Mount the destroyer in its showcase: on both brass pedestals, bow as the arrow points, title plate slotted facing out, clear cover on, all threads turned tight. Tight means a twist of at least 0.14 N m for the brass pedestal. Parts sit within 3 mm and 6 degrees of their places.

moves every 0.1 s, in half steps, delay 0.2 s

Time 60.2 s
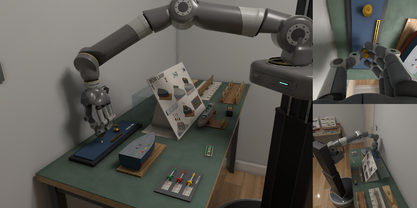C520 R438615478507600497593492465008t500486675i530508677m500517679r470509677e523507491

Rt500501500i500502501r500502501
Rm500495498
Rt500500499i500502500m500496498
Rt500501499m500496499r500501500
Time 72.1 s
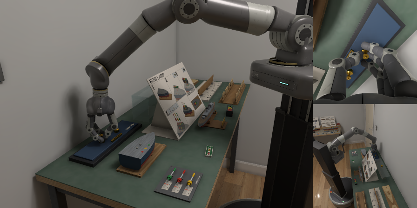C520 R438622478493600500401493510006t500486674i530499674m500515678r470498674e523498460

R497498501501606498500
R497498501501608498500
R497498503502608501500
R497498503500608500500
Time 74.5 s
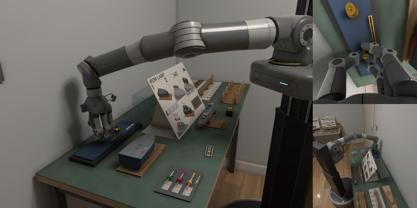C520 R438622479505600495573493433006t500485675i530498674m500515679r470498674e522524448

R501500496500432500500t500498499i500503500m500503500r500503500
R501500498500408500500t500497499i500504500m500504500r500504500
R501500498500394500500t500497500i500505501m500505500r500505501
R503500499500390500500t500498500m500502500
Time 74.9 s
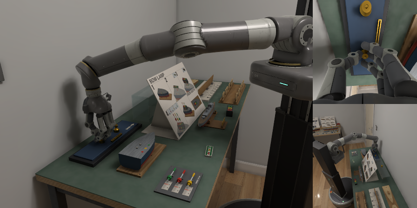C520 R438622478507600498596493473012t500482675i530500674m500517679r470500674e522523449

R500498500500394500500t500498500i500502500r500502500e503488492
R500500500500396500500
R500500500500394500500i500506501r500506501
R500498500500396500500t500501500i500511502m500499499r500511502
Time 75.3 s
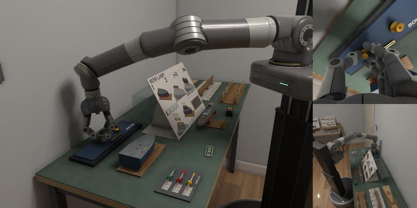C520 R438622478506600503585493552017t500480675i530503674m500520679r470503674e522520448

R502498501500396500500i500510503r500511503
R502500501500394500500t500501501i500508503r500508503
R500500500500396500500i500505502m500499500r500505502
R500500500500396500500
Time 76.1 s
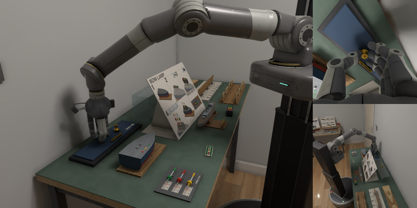C520 R438621479496600506444493583015t500480676i530516678m500518678r470516678e523504450

R499500502500396500500
R499500502500396500500
R499500502500394500500
R500500500500394500500
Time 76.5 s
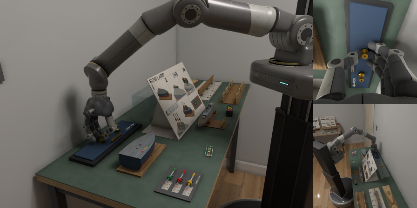C520 R438622478493600501402493518014t500480676i530516678m500518678r470516678e523498459

R499500502500396500500
R499500502500396500500
R500500500498396499500e498508542
R500500500500394500500
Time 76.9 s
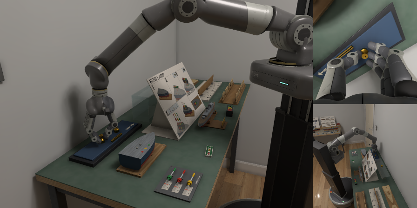C520 R438622478494600496419493441014t500480676i530516678m500518678r470516678e523497470

R500500500500394500500
R500500500500396500500
R500500500500398500500
R498500499500398500500
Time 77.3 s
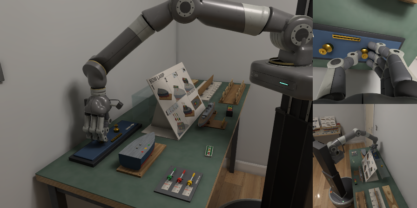C520 R438621478499600493487493401014t500481676i530516678m500518678r470516678e522500477

R500500500500400500500
R500500500500400500500
R500500500500408500500
R501502498501422498500r500501500
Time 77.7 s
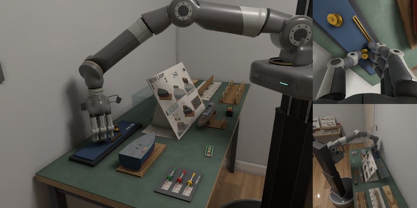C520 R438621479504600494560493420014t500481676i530516678m500518678r470516678e522504481

R498500499500446500500i500501500
R500500500500476500500
Rt500499500
hold
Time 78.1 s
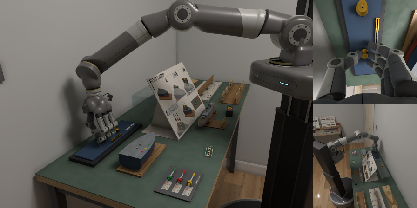C520 R438621478506600497587493451014t500481676i530517678m500518678r470517678e521507482

hold
Rt500505500i500496500m500495500r500496500
Rt500505500
Ri500496500m500495500r500495500
Rt500499500i500495500m500499500r500495500
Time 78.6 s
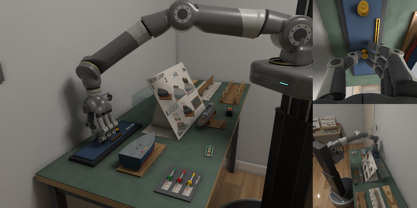C520 R438621479506600497587493451010t500482676i530515678m500515678r470515678e521507482

Rm500500499r500495500
Ri500495500r500495500
Rt500501499i500499500m500499499r500499500
Rt500509497i500498499m500495499r500498499
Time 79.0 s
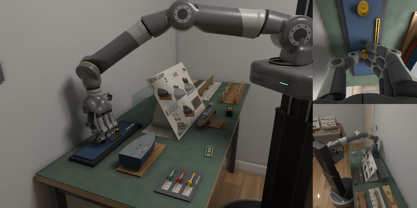C520 R438621479506600497587493451011t500481676i530510678m500515678r470509678e521507482

Rt500516493i500495497m500491497r500495497
Rt500521491i500491496m500488496r500491496
R501500498500514500500m500488495
R501500498500540500500m500486495
R503500499500566500500
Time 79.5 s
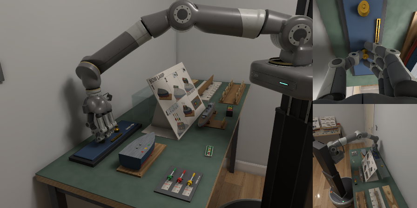C520 R438622479506600497586493450007t500485675i530503675m500515678r470503675e521507482

R503500497499586502500m500484494e500478487
R503500497500600500500
R501500496502604501500
R501500496502602501500
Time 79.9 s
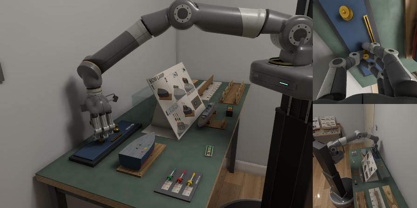C520 R438622479504600493548492413007t500486675i530501674m500516678r470500674e521504480

R501500496502602501500
R499500496502604501500
R499500496502604501500
R499500497502602501500
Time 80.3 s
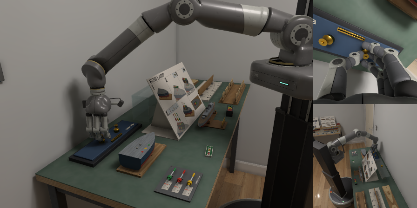C520 R438622479498600493472493404007t500486675i530500674m500516678r470500674e522499475

R499500497502602501500
R497500497502602501500
R496500499501604498500
R496500499501606498500
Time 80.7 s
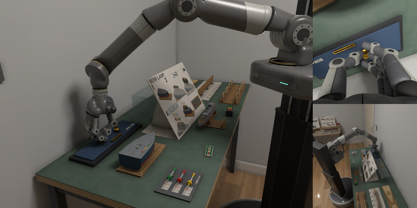C520 R438622479494600496413493452007t500486675i530500674m500516678r470500674e523496467

R496500499503608499500e502520439
R496500499503608499500
R496500501501608498500
R497500501500608500500
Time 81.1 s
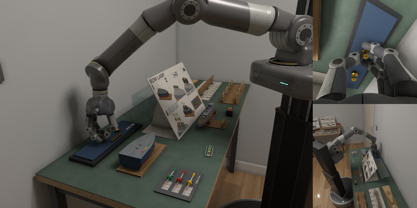C520 R438622478493600502405493529007t500486675i530500674m500516678r470500674e523500456

R497500503500608500500
R497500503501608498500
R499500504501608498500t500516493m500483494
R499500504500608500500
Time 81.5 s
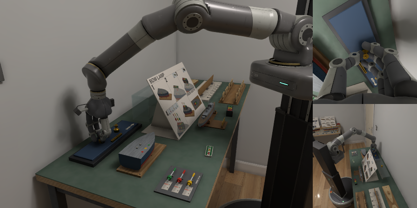C520 R438622478497600506457493590007t500486675i530500674m500516678r470500674e523507449

R499500504500608500500
R501500504498608499500
R501500504498608499500
R501500504500608500500
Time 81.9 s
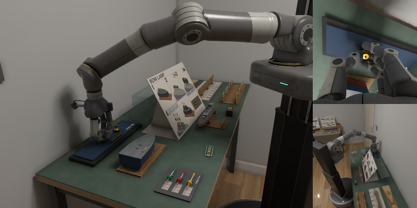C520 R437622478502600507536493593007t500486675i530500674m500516679r470500674e523515447

R503500503500608500500t500517493i500499500m500482493r500499500
R503500503499608502500
R503500503497608501500e498524499
R504500501498608499500
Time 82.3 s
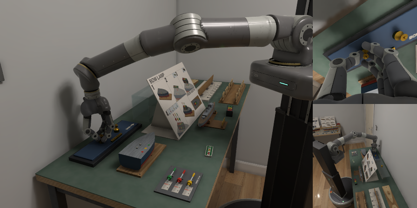C520 R437622478507600503592493537006t500486675i530500674m500515679r470499674e522520449

R504502501500608500500
R504502501500598500500
R503500499500582500500
R503500499500554500500
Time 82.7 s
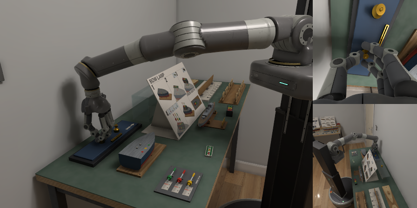C520 R437622479506600497591493459006t500486676i530500674m500516679r470499674e522524449

hold
hold
Rt500516493m500483493
R503500497499496502500t500508497m500491497
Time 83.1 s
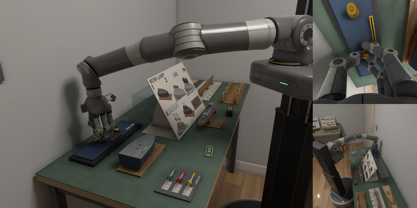C520 R438622479506600495573493432006t500486676i530500674m500516679r470499674e522525448

R504500495499488502500t500499500m500500501
R504500495502462501500t500498500i500502500m500502500r500502500
R501502496502432501500t500498500i500503500m500504500r500503500
R499502496500408500500t500497499i500505500m500505499r500505500
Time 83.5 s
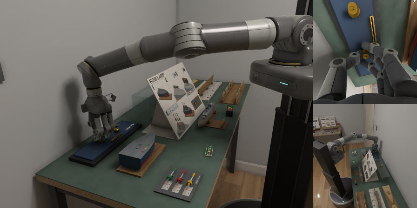C520 R438622479505600495578493438009t500484676i530500674m500516679r470499674e522524448

R501500496500396500500t500496500i500511502r500512502
R501500496500392500500t500496500i500513503m500500499r500513503
R501500498500394500500t500496500i500511503m500498500r500512503e501486496
R500500500500394500500i500507503
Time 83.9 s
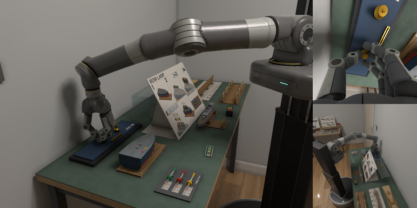C520 R438622479507600500600493504017t500480676i530507675m500520678r470507675e522521448

R500500500500394500500t500499500i500504502r500505502
R501498498500396500500t500501500i500503501
R502500501500396500500t500502500
R500498500500394500500e505474493
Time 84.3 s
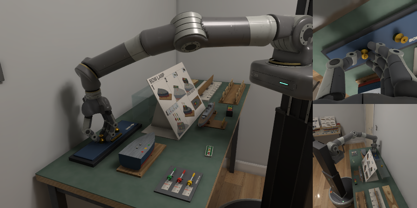C520 R438622478504600505566494575018t500477676i530516678m500518678r470516678e523516447

R500498500500394500500t500502500
R501500498500396500500
R499500502500396500500
R501500503500396500500
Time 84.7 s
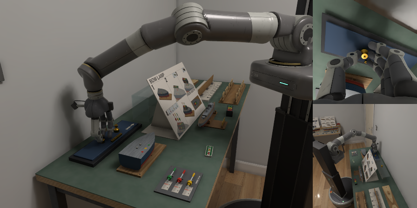C520 R438622478500600506491493599016t500479676i530518678m500518678r470517678e523509448

R502500501500396500500
R502500501500396500500
R499500502500396500500
R499500502500396500500
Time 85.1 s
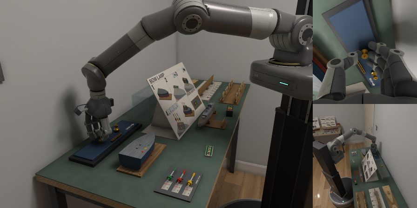C520 R438622478495600504422493562015t500480676i530518678m500518678r470517678e523502454

R500498500500394500500
R500500500500396500500
R499500502500396500500
R499500502498394499500
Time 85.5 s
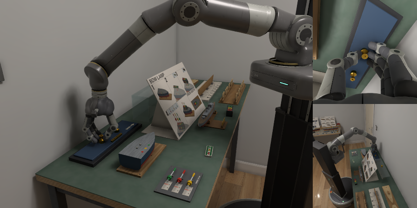C520 R438622478493600500401493487015t500480676i530518678m500518678r470517678e523498464

R500500500498396499500
R500500500500396500500
R500500500500396500500
R500500500500396500500
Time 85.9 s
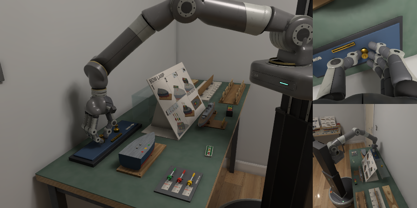C520 R438622478496600495441493420015t500480676i530518678m500518678r470517678e522498474

R500500500500396500500
R500500500500398500500
R500502500500400500500e495522509
R498500499500402500500
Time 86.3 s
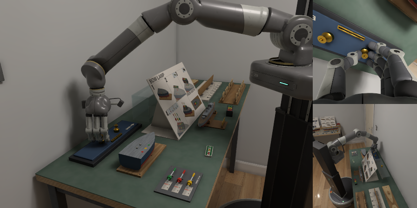C520 R438622478501600494517494402015t500480676i530518678m500518678r470517678e522502480

R501500498500408500500
R502500501500422500500
R500500500500446500500
R498500499500476500500
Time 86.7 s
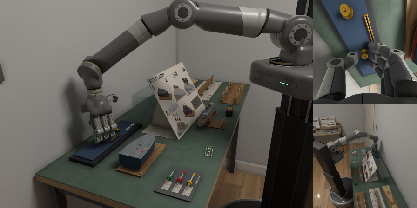C520 R438622478505600496577493437015t500480676i530518678m500518678r470517678e521505481

R500500500
hold
hold
Rt500505500i500495500m500494500r500495500
hold
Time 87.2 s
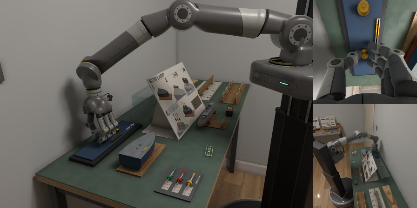C520 R438622479506600497587493451015t500480676i530518678m500518678r470517678e521506481

Rt500505500i500495500m500494500r500494500
Rt500501500i500495500m500499500r500494500
Ri500495500m500499499r500494500
Rt500500499i500495500
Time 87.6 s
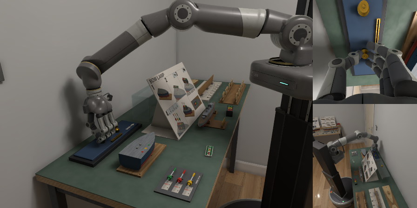C520 R438622479506600497587494451010t500482677i530512678m500515679r470511678e521506481

Rt500506498i500499499m500495498r500498499
Rt500514494i500496497m500491497r500496497
Rt500521491i500493496m500487496r500493496
Rt500522490i500492496m500486495r500492496
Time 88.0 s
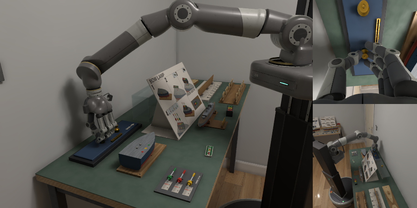C520 R438622479506600497587494451008t500483676i530508677m500514679r470507677e521506481

R501500498500512500500t500520491i500495498r500495498
R503500499500536500500i500497499m500484494r500497499
R503500499500564500500
R503500499500586500500
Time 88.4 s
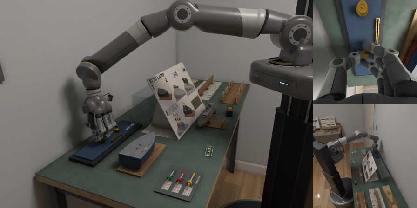C520 R438622479505600496580493441006t500486675i530501674m500515679r470500674e521506481

R503500499500598500500
R501500496500600500500
R501500496500602500500
R501500496500602500500
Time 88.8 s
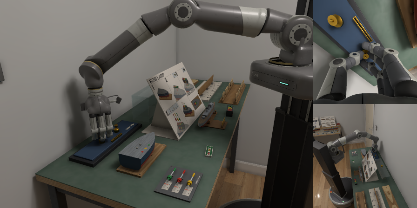C520 R438622479502600493523493403006t500486675i530500674m500516679r470499674e522503480

R499500496502602501500
R499500496502604501500
R499500496502606501500e504484453
R499500497502606501500
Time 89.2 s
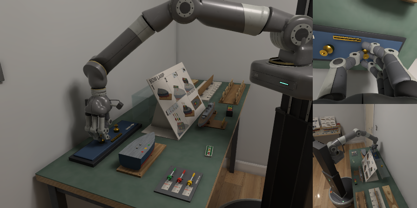C520 R438622479496600493448492415006t500486675i530500674m500516679r470499674e522498475

R497500497501606498500
R497500497501606498500
R496500499502606501500
R496500499502606501500t500517492m500482493
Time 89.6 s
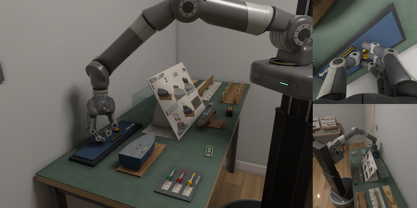C520 R439622478493600498403493479006t500486675i530500674m500516679r470499674e523497465

R496500501501608498500
R496500501501606498500
R497502501502606501500
R497506501500606500500e499542460
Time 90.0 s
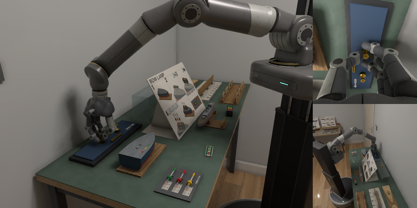C520 R438622478494600503417493556006t500486675i530500674m500516679r470499674e523501454

R497510501501606498500
R497514501501608498500
R497518501500602500500
R499522502498584499500
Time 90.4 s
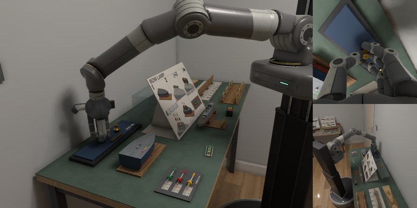C520 R438622478498600508484492598006t500487675i530500674m500516679r470499674e523509447

R499524502498570499500t500518491m500484494
R501524503498566499500
R501524504498566499500
R501522504498568499500
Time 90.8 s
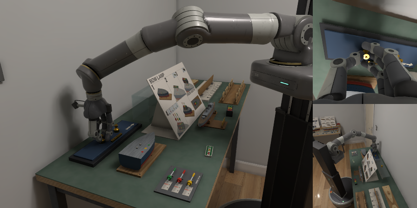C520 R437622477502600507540492591006t500488674i530500674m500518679r470499674e523516446

R501522504498566499500
R502522505498566499500
R502522505497566501500
R503522503497566501500
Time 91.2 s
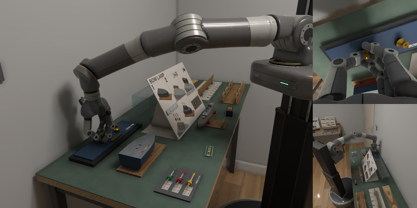C520 R437623478506600506579492561006t500488674i530500674m500518678r470499674e522520449

R503522503498568499500
R503522503498568499500
R503522503497568501500
R504522501497568501500
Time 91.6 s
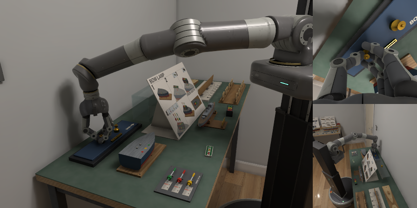C520 R437623478508600502599492515006t500489674i530500674m500518679r470499674e522523451

R504522499497568501500e503516492
R503522497499566502500
R502522494499566502500
R501522492499568502500
